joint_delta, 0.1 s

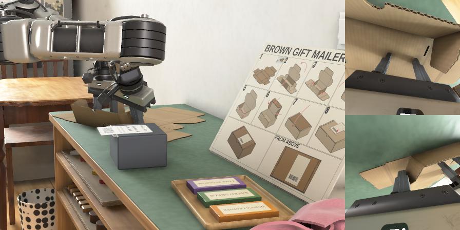R joints 93 62 -106 125 -115 52 -117, 439 -176 41, 44 28 -85, -20 96 21, 0. L joints 101 10 -117 81 -74 68 -109, 470 19 15, 0 0 -100, -9 100 0, 58. Torso joints 322. Base. Camera -436 -1244 340, 67 71 -20, 73 -68 1

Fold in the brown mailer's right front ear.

R494443518446575479471500 L487496493493494491499501 B500500500
